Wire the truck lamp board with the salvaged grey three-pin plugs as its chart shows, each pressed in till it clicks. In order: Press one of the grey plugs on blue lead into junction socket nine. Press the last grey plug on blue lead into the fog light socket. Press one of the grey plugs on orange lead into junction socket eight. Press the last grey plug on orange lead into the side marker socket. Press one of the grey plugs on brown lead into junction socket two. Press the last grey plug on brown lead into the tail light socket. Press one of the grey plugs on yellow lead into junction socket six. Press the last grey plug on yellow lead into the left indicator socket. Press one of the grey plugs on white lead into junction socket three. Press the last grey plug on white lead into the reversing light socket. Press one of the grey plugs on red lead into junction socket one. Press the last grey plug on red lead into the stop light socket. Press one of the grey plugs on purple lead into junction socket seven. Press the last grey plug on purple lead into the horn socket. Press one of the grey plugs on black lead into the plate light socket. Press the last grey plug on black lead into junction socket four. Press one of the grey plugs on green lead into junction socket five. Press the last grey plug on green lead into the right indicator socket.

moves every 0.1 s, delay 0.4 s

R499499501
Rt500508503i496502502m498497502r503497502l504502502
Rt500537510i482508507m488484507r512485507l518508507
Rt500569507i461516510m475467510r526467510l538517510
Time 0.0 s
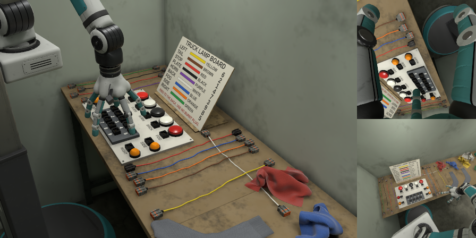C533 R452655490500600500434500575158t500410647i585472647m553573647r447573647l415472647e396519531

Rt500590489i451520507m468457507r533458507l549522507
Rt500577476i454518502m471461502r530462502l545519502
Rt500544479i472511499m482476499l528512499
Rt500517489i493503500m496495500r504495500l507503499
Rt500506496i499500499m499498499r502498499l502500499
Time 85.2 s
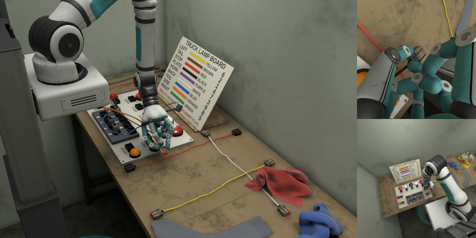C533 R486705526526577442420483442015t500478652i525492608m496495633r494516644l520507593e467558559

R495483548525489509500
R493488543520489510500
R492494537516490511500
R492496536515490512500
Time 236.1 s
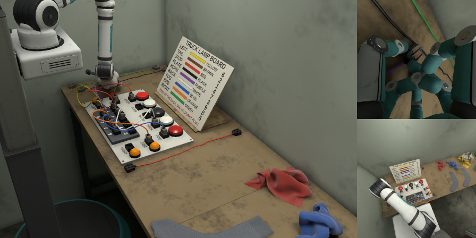C533 R413721677495564576594477526028t500465647i525490608m496494633r486520646l520506593e423579637

hold
hold
hold
Rt500506500r503495500
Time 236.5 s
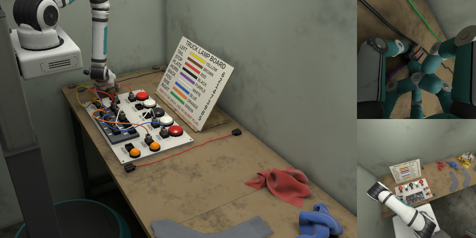C533 R413722677501562578596476517028t500465647i525490608m496494633r486520646l520506593e418582640

Rt500510503r506491498
Rt500513501r510486491
Rt500516498r510487491
Rt500520494r509487490
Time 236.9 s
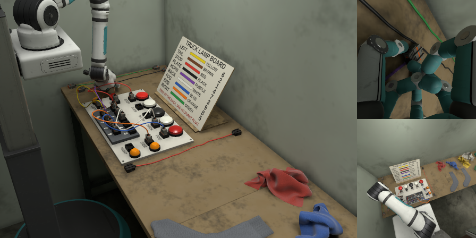C533 R413722677501562578596476517027t500467647i525490608m496494633r486519647l520506593e418582640

Rt500521494m500501500r507486490
Rt500521493r506484490
Rt500523491
Rm500498498r505483489
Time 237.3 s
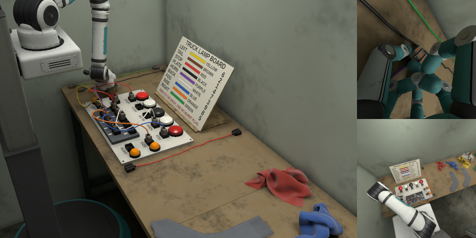C533 R413722677501562578596476517016t500475650i525490608m496494633r494514643l520506593e418582640

Rm500498499
hold
hold
R500484499
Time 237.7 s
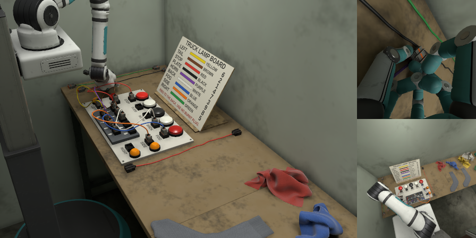C533 R413722677501562578596476517014t500477652i525490608m496496634r494516644l520506593e418582640

R501468498
R505457492496502500500
R509452486491503499500
R512453483487504498500
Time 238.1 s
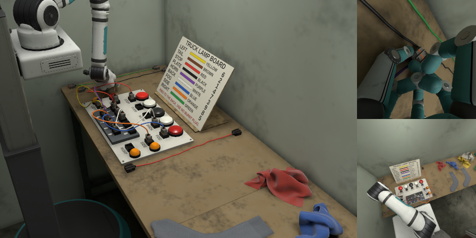C533 R413721677501563578596476517014t500479652i525490608m497495634r493517644l520506593e418582640

R513456481484505498500
R514458480483507499500
R518458476483509499500
R521459471483511500500
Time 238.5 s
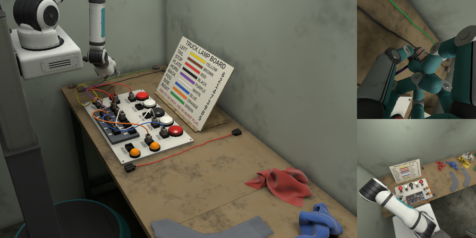C533 R416702673504569572596477516015t500479652i525490608m497495634r494517644l520506593e416561634

R527465464480514503500
R532474459478518505500
R536484455477521508500
R538493454477523512500
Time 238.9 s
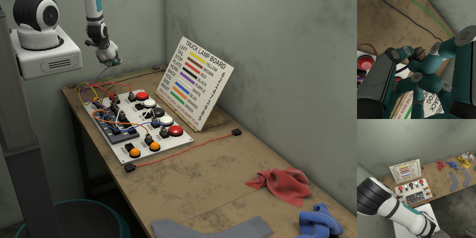C533 R423685663513584552597479511015t500479652i525490608m497494634r494517644l520506593e409534617

R541498453478525516500
R541500452479526518500
R539503453480527519500
R537506454482527520500
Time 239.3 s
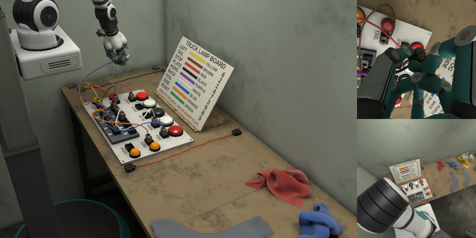C533 R437676644513597519599489489015t500479651i525490608m497494633r494517644l520506593e406521600

R537511453485527523500
R536516453488526524500
R530528460491522520500
R521540470494516515500
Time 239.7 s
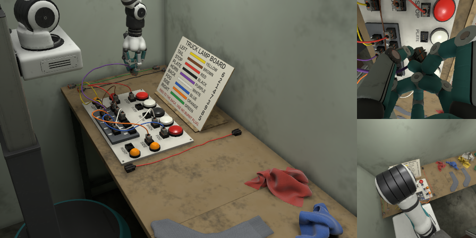C533 R453677623486598489587507452015t500479651i525490608m496494633r494517644l520506593e420525596

R511549483497509508500
R503551493
R499544498
R499532499
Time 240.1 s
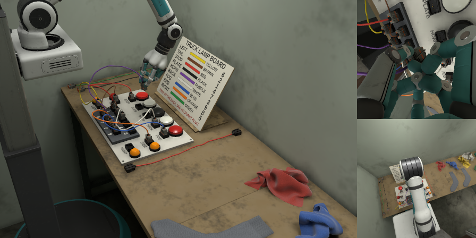C533 R467686605451586486560522423015t500479651i525490608m496494633r494517644l520506593e445543591

R500517499
hold
hold
hold
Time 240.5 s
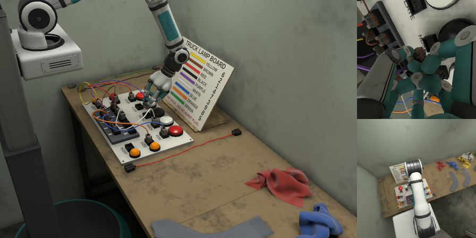C533 R468706602446583487555523419015t500479651i525490608m496494633r494517644l520506593e457563591

R500500500
R500504500499501502500
R499507500498501505500
R499507499
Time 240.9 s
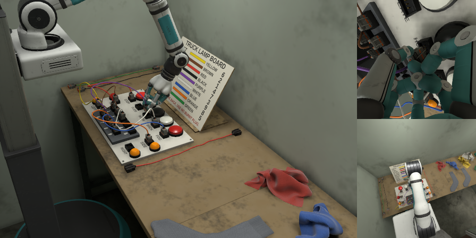C533 R468709602447583487555523420015t500479651i525490608m496494633r494517644l520506593e459566592

R500505499
R500503499500500500500
R499503499
R500504498503500502500
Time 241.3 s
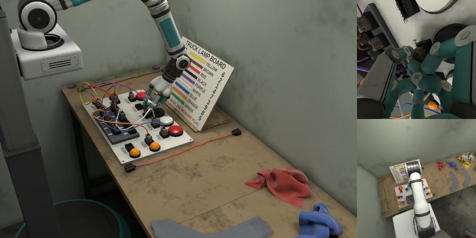C533 R468711602443581486553523419015t500479651i525490608m496494633r494517644l520506593e460570592

R500505498504500502500
R499505500498500498500
R497505502493500496500
R498506499500500499500
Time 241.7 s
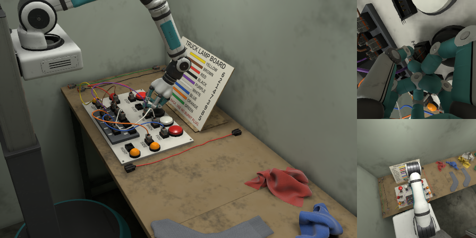C533 R468713602442580486553524419015t500479651i525490608m496494633r493517644l520506593e460572593

R500507496507500503500
R499507498501500500500
R497506501493500496500
R498505499499500499500
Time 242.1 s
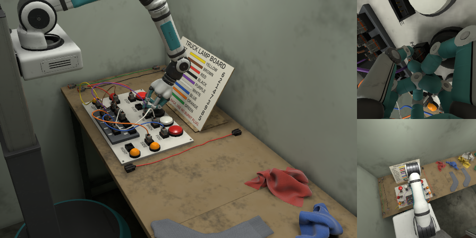C533 R468714602443581484554521418015t500479651i525490608m496494633r492517644l520506593e460573594

R500505496508500503500
R499506498502500500500m500502501
R496505502492500495500
R496505501494500496500m501504503
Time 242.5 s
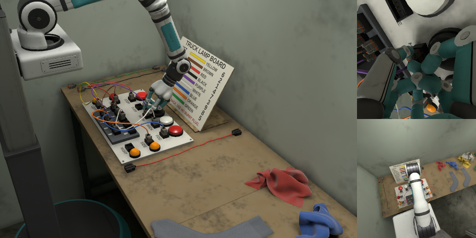C533 R468715602443581484554521418015t500479651i525490608m496494633r492517644l520506593e461575594

R498505499502501500500m502504504
R499505498504501501500m503504505
R498505498502500500500
R498505499
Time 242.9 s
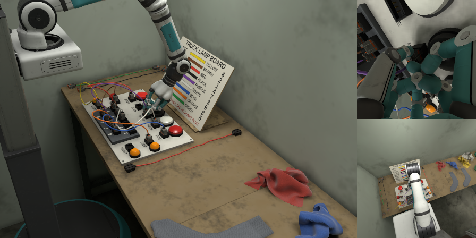C533 R468716602444581483554520418016t500479651i525490608m495494632r491517644l520506593e461575594

Rm502501501
Rm503501502
R498502499m504502503
R498500499m505502504
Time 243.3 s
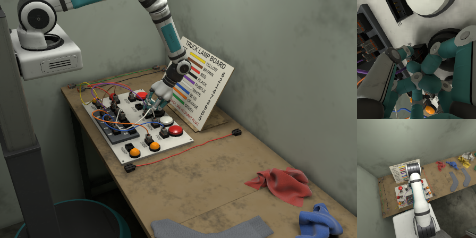C533 R468716602442580486554524419016t500479651i525490608m495494632r491516644l520506593e461575593

R498499499m505503505
R498498499
hold
hold
Rt500504496m499500500r499497497
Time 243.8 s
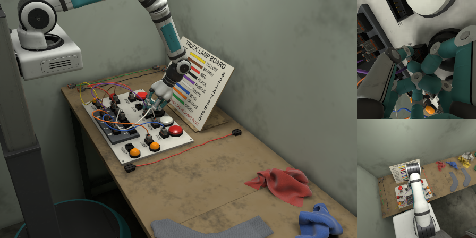C533 R468716602442580486554524419015t500479651i525490608m496494633r491517644l520506593e461575593

Rt500489499r495506499
Rt500488499m499500499
R499498499t500486499r495506499
Rt500487498m500501500r496505500
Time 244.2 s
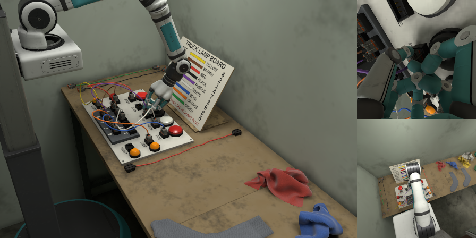C533 R468715602443581486553524419015t500479651i525490608m496494633r492517644l520506593e461574593

Rt500488498r498500502
R500500499t500499497r500496502
Rt500505497r501495502
Rt500508498r500497502
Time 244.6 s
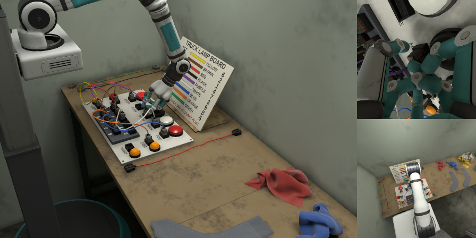C533 R468715602443581486554524419029t500466650i525490608m496494633r487523642l520506593e461574593

Rr500499502
hold
Rr500499501
R500498499
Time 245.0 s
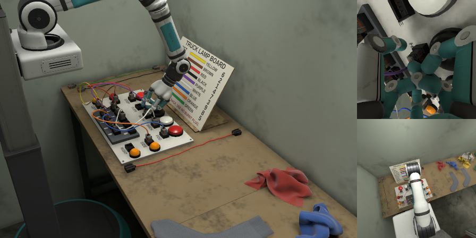C533 R468715602443581486554524419030t500463646i525490608m496495633r486521645l520506593e461574593

R501490499t500499501
R504480500
R511469503
R515464507500499500500
R512468519499493496500
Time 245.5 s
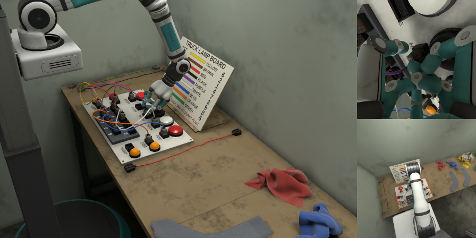C533 R468715602443581486554524419027t500466646i525490608m496495633r486520647l520506593e461574593

R504477532499486491500
R495489542501481486500m500499500
R489498546503479483500
R485501548505478483500
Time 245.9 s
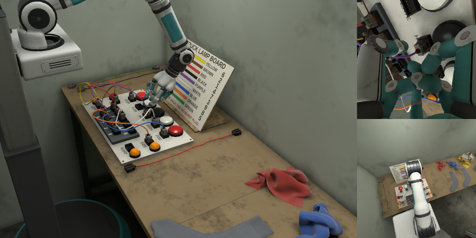C533 R473701605444581485555523420028t500465647i525490608m496495633r486520647l520506593e456563594

R484502549507479484500
R484502548509479484500
R485502546511479484500
R485500546514480486500
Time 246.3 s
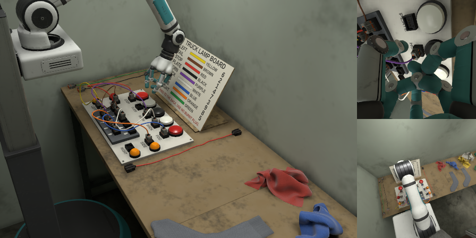C533 R472698621465590474577511437028t500465647i525490608m496494633r486520647l520506593e447556605

R484500546515482488500
R485500546516484490500
R486500545516485491500
R487500545517485493500
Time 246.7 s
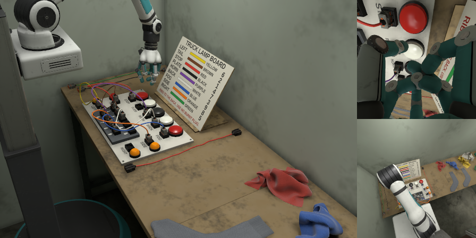C533 R467699643497598480594496466028t500465647i525490608m496494633r486520647l520506593e433551616

R487501545518486494500
R489503544519487496500
R488506543520487498500
R489508543519488499500
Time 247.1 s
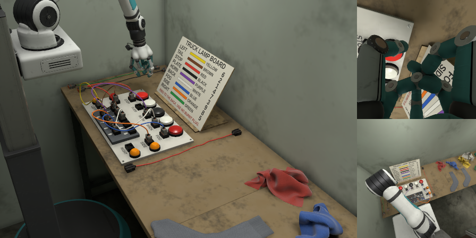C533 R461700665515599504598485488028t500465647i525490608m496494633r486520647l520506593e423548621

R489511543518489500500
R490514543518489501500
R491518541518489503500
R493523537518490503500
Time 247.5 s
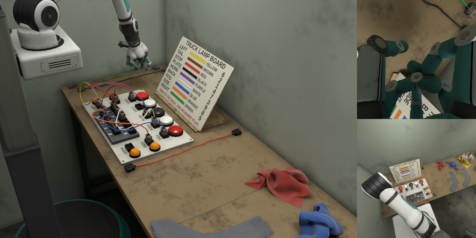C533 R454702689517591537598479506028t500465647i525490608m496494633r486520647l520506593e421554627

R495527531516492503500
R497529518510495502500
R500527506
R502516499
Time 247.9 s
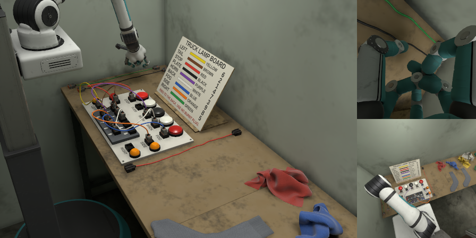C533 R450707707508580559596479515028t500465647i525490608m496494633r486520647l520506593e423564632

hold
R501500498
hold
R500500498
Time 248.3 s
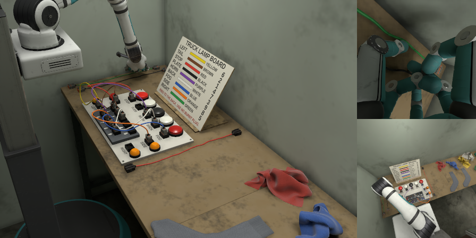C533 R447719717501571571596479520028t500465647i525490608m496494633r486520647l520506593e426582636

R503503493500500499500
R506506487
R510504480
R514501474
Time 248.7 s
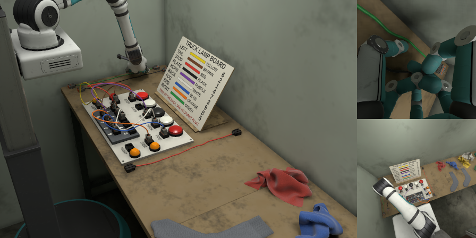C533 R448721716501571571596479520028t500465647i525490608m496494633r486520647l520506593e426583636

R515501471t500500499
R515501470
R515501471t500500499
R515499471
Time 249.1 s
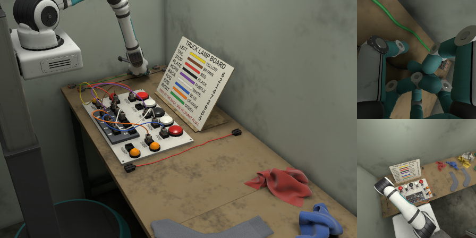C533 R450722712501571571595478520027t500466646i525490608m496494633r486520647l520506593e429584634

R514496472
R513492476t500499501
R509483483t500499501
R505478489t500499501
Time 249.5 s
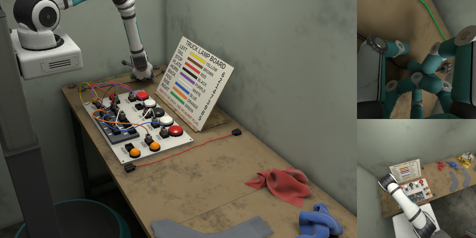C533 R457722700501570571595478520026t500467645i525490608m496494633r487519646l520506593e436582629

R502484495t500499501
hold
hold
hold
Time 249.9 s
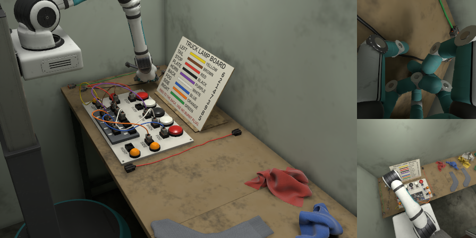C533 R462719690502571571595478520027t500466646i525490608m496494633r486519647l520506593e441577623

R504487503503504500500
R510474509506509500500
R516469516509513499500
R520475521511516498500
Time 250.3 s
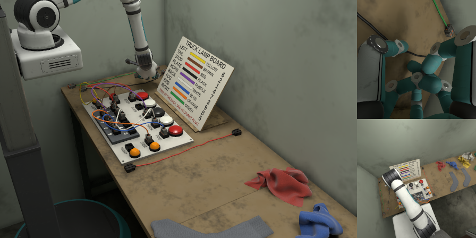C533 R463715689502571571595478520028t500465647i525490608m496494633r486519647l520506593e441574622

R521496524510514498500
R519517523507510498500
R513525518504506499500
R506521512
